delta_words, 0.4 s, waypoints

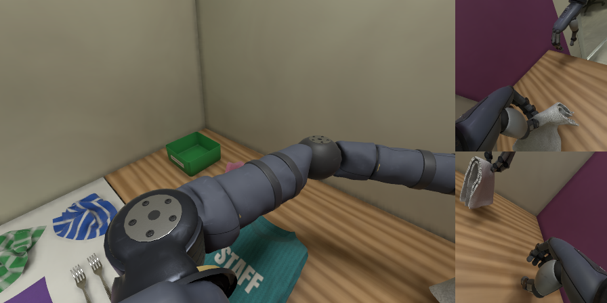R 466 474 -209, 16 98 6, 90 -17 40, 30, tips 15 24 124, 21 69 125, 4 70 125, -12 70 122, -27 72 109. L 526 402 101, -1 100 0, -58 0 81, 3, tips 15 -35 125, 22 -53 126, 7 -53 126, -13 -48 122, -28 -49 109. Base. Head 63 35. Camera 636, 0 58 81, 100 0 0

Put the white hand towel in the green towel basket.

R up 1 close 1t500500500i500500500m500500500r500500500l500500500 L left 87 up 34 away 121 tipaway 2 ccw 27 tipleft 2 close 3t505458478i497524488m498514493r501501500l500500500
